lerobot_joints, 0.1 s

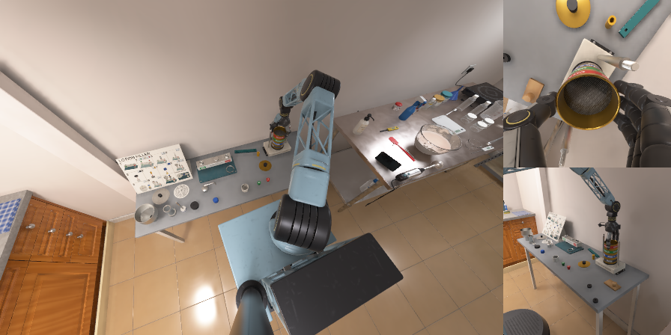R joints 39 74 18 67 -26 42 -36, 780 -399 213, 1 0 -100, 93 37 1, 100, tips 0 -61 178, 30 54 179, 0 62 178, -30 55 179. Torso joints 846. Camera 3 176 1202, 48 -20 -85, -39 -92 0
{"j1.pos": 38.9, "j2.pos": 74.1, "j3.pos": 18.2, "j4.pos": 67.0, "j5.pos": -26.3, "j6.pos": 42.4, "j7.pos": -35.7, "grip.pos": 66, "thumb_x.pos": 0.0, "thumb_y.pos": -60.9, "thumb_z.pos": 177.6, "index_x.pos": 30.3, "index_y.pos": 54.4, "index_z.pos": 178.6, "middle_x.pos": 0.0, "middle_y.pos": 62.5, "middle_z.pos": 178.1, "ring_x.pos": -30.3, "ring_y.pos": 54.9, "ring_z.pos": 178.9, "t1.pos": 845.7}

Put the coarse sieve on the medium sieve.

{"j1.pos": 39.0, "j2.pos": 74.1, "j3.pos": 18.2, "j4.pos": 67.2, "j5.pos": -26.3, "j6.pos": 42.1, "j7.pos": -35.8, "grip.pos": 56, "thumb_x.pos": 0.0, "thumb_y.pos": -57.9, "thumb_z.pos": 177.6, "index_x.pos": 30.3, "index_y.pos": 52.4, "index_z.pos": 178.6, "middle_x.pos": 0.0, "middle_y.pos": 60.5, "middle_z.pos": 178.1, "ring_x.pos": -30.3, "ring_y.pos": 52.9, "ring_z.pos": 178.9, "t1.pos": 845.5}
